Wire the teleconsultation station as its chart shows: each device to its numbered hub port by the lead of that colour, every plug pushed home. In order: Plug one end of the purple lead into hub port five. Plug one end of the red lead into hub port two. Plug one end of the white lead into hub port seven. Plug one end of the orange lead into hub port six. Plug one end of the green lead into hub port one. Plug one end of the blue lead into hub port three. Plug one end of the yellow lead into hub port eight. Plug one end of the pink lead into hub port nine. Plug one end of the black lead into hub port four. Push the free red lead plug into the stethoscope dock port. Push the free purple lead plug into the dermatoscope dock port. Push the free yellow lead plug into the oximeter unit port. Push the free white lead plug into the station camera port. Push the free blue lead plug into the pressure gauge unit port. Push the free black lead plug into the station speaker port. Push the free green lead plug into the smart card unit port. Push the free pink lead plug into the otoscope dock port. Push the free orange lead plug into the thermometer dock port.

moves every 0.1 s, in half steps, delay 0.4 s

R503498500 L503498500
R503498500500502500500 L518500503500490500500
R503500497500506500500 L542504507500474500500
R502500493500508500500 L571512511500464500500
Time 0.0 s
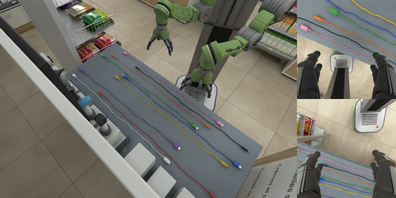C558 R523673448500600500594500466126t518426647i518574647m482574647r482426647e584636487 L567674370500600500406500534126t518574647i518426647m482426647r482574647e627629416

R502498493500508500500e496496498 L594514514500462500500e531526513
R502498493498510501500e496492498 L604516516500462500500e569546531
R502498490498512501500 L606516516498462501500e570546535
R501500489500512500500 L606520516500460500500e569538537
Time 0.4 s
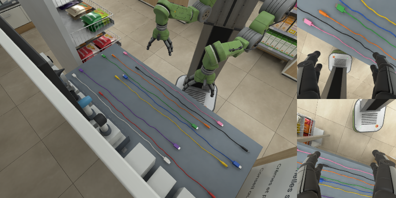C558 R523674447500600500593500463126t518426647i518574647m482574647r482426647e584636487 L573674370500600500403500522126t518574647i518426647m482426647r482574647e629631417

R500498490500512500500 L604516513502460499500
R500502490500514500500 L605518515503462497500
R500502490500514500500e496496498 L604518516500462497500
R500500490500512500500e496492498 L604518516500460497500
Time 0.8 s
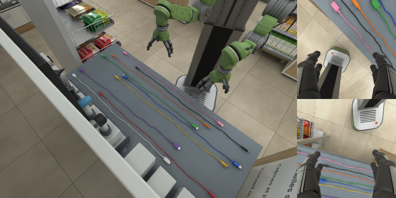C558 R523674445500600500590500456126t518426647i518574647m482574647r482426647e583635487 L594678374499600499400499494126t518574647i518426647m482426647r482574647e644641424

R502498490500512500500e496494498 L605518515500460497500
R502500490498512501500e496498498 L605520515502462499500
R500500490498512501500e495498497 L605520515502462499500
R500500490500512500500e493498495 L605518515500460497500
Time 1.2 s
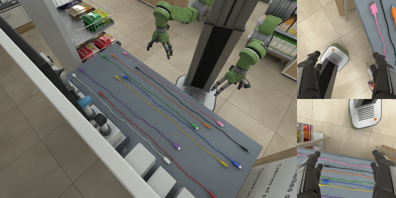C558 R522674443501600500585500448126t518426647i518574647m482574647r482426647e582635486 L615681377499600499406499466126t518574647i518426647m482426647r482574647e658646433

R500498490500512500500 L605518515500460497500
R500500490500512500500 L597518514500462497500
R498500488498512501500 L584514514500462497500
R500500490500512500500 L557510510500446497500
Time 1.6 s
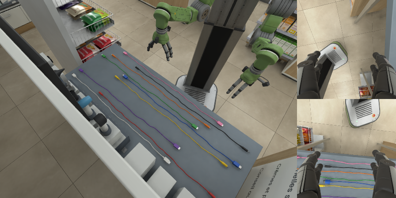C558 R522674440500600500580500440126t518426647i518574647m482574647r482426647e581634485 L637685380499600500419499441126t518574647i518426647m482426647r482574647e668650443

R500500490500514500500 L527504504499424498500
R500500490500514500500 L507502502500410497500
R500502490500512500500 L500500500502406499500
R500500490500512500500 L500500500500404500500
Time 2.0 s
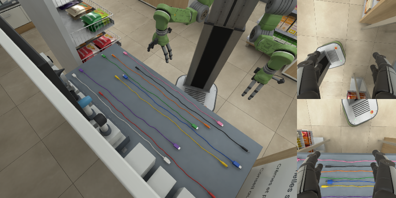C558 R522674438500600500575500433126t518426647i518574647m482574647r482426647e579635484 L656688383499600500440500420126t518574647i518426647m482426647r482574647e672651453

R500500490498512501500 L501500502500404500500
R501500492498512501500 L501500502500406500500
R499500493500510500500 L501500502500406500500
R499500493500508500500 L501500502500404500500
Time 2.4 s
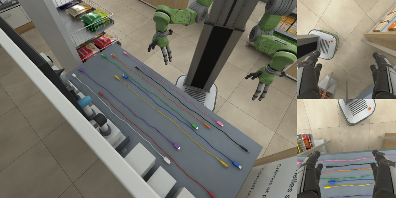C558 R522675435500600500568500427126t518426647i518574647m482574647r482426647e578635483 L657688383500600500501500400126t518574647i518426647m482426647r482574647e672651454

R501500494500508500500 L501500502500404500500
R499498496500508500500e500486500 L501500502500404500500e500488503
R500498497500506500500 L501500502500404500500
L501498502500404500500
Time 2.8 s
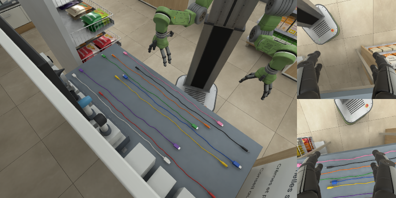C558 R521675433500600500561500421126t518426647i518574647m482574647r482426647e576636482 L658688383500600500565500424126t518574647i518426647m482426647r482574647e672652454

L501500502500406500500
L501498502500406500500
L501498502500404500500
L501498502500404500500
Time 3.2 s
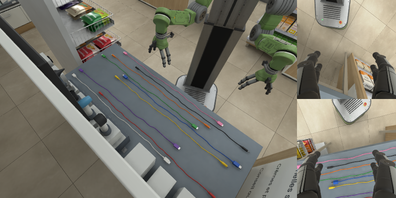C558 R521675432500600500558500418126t518426647i518574647m482574647r482426647e576634481 L658688383500600500599500485126t518574647i518426647m482426647r482574647e672650454

L500500503500406500500
L500500503498430501500
L501500502498466501500
hold
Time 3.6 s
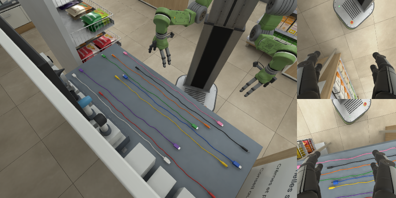C558 R521675432500600500558500418126t518426647i518574647m482574647r482426647e576635481 L658688383500600500585499552126t518574647i518426647m482426647r482574647e672650454

L501498502
hold
hold
hold
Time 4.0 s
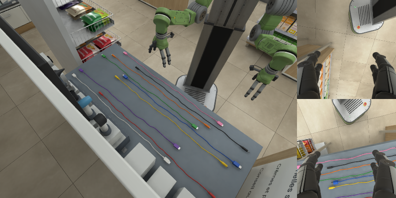C558 R521675432500600500558500418126t518426647i518574647m482574647r482426647e576635481 L658688383500600500557500582126t518574647i518426647m482426647r482574647e672650454

hold
L503498503
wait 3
B502498500
B506492499
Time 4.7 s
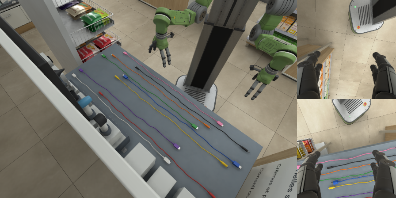C558 R521675432500600500558500418126t518426647i518574647m482574647r482426647e576635481 L658688383500600500557500582126t518574647i518426647m482426647r482574647e672650454

L498500501 B511483498
B517474497
B523466496
B528459495
B532454495
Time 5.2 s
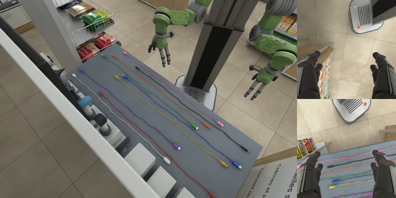C558 R520674432499600500557500418126t518426647i518574647m482574647r482426647e575635481 L656688382499600500558500582126t518574647i518426647m482426647r482574647e670650454

B535449494
B537446494
B538443493
B539442493
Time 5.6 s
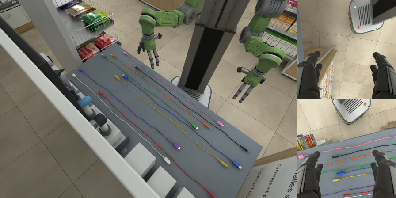C558 R501675429500600500556500417126t518426647i518574647m482574647r482426647e559635478 L636688378500600500559500581126t518574647i518426647m482426647r482574647e655650450

B539442493
B538444494
B536447494
B533452495
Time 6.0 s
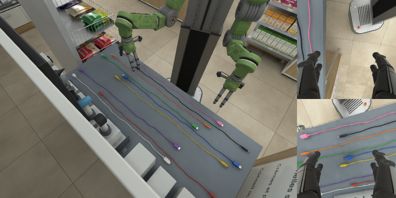C558 R472675424500600500555500416126t518426647i518574647m482574647r482426647e532635472 L607688370500600500560500580126t518574647i518426647m482426647r482574647e627650442

B529458495
B524465496
B519472496
B514479498
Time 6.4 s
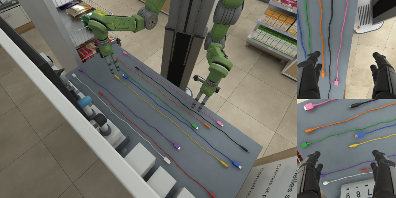C558 R443675420500600500553500415126t518426647i518574647m482574647r482426647e504635467 L577688364500600500562500579126t518574647i518426647m482426647r482574647e599650435

B508488499
hold
R507496502
hold
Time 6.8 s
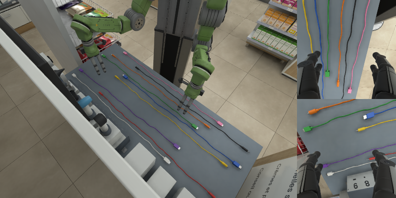C558 R426675418500600500552500415126t518426647i518574647m482574647r482426647e486634464 L559688361500600500563500578126t518574647i518426647m482426647r482574647e580650432

hold
hold
hold
hold
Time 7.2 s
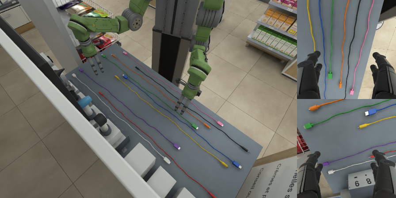C558 R424675418500600500552500415126t518426647i518574647m482574647r482426647e482634464 L557688360500600500563500578126t518574647i518426647m482426647r482574647e576650431

hold
hold
hold
Rt500503501i500499501m500499501r500501501
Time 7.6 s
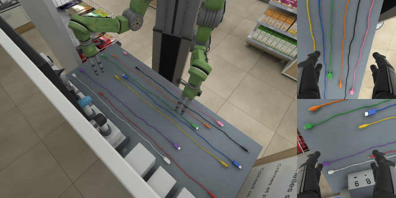C558 R424675418500600500552500415126t518426647i518574647m482574647r482426647e482635464 L557688360500600500563500578126t518574647i518426647m482426647r482574647e576650430

Rt500527509i500492504m500492504r500508504
Rt500560509i500470509m500470509r500530509
Rt500585496i500448509m500448509r500552509
Rt500586474i500448505m500448505r500552505
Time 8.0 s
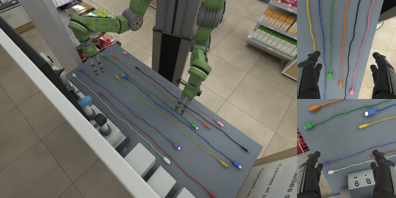C558 R424675418500600500552500415126t518426647i518574647m482574647r482426647e482634464 L557688360500600500563500578126t518574647i518426647m482426647r482574647e576650431

Rt500555475i500466501m500466501r500534501
hold
Rt500512492i500481498m500494499r500506499
Rt496508493i500476494m500488493r500507494
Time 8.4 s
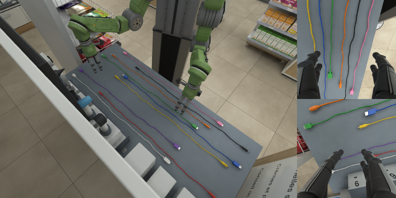C558 R424675418500600500552500415021t518501653i518538657m482538657r482462657e482635464 L557688360500600500563500578126t518574647i518426647m482426647r482574647e576650430

Rt489494500i500474479m500492480r500508480
Rt485481502i500478461m500499462r500506462
Rt486478502i500485457m500502461r500498462
Rt494486501i500493470m500504474r500496474
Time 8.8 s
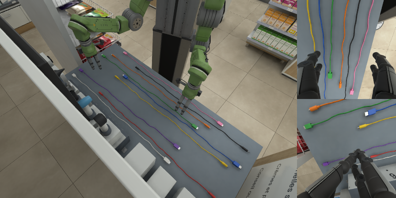C558 R424675418500600500552500415000t518523644i518532658m482513656r482487656e482634464 L557688360500600500563500578126t518574647i518426647m482426647r482574647e576650430

Rt497492500i500503486m500504487
Rm500504495r500496497
Rt499498500i500501496m500502497r500498496
R491504505498498501500t499500500
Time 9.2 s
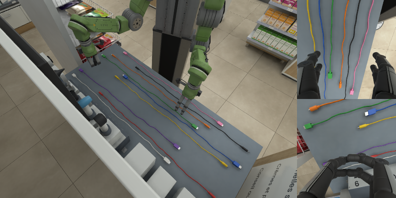C558 R424675418500600500552500415000t502503646i518509618m482507617r482493618e482634464 L557688360500600500563500578126t518574647i518426647m482426647r482574647e576650430

R468520511497492505500t500502500i500500499
R446536519495484509500
R431544523493480511500t500501501i500499499
R424548524492478512500t500501500
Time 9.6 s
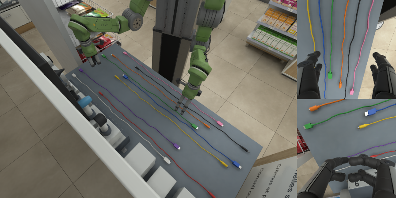C558 R424675418500600500552500415000t500498646i518512609m482511609r482489610e482635464 L557688360500600500563500578126t518574647i518426647m482426647r482574647e576650430

R422548525489478512500t500500501
R429544524489480512500
R444536520490484510500
R462526513495490509500
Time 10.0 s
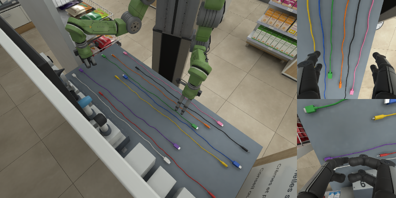C558 R412683421495600496562500422000t500500646i518512608m482511608r482489608e480638463 L557688360500600500563500578126t518574647i518426647m482426647r482574647e576650430

R481512508
hold
R503498503498500501500
hold
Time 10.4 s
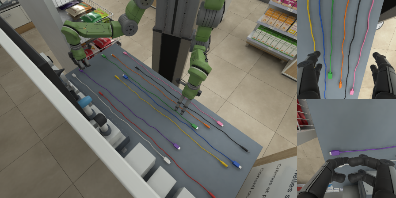C558 R398692425490599488572499430000t500500647i518511608m482511608r482489608e475641462 L557688360500600500563500578126t518574647i518426647m482426647r482574647e576650430

hold
hold
R497514490
R495530481
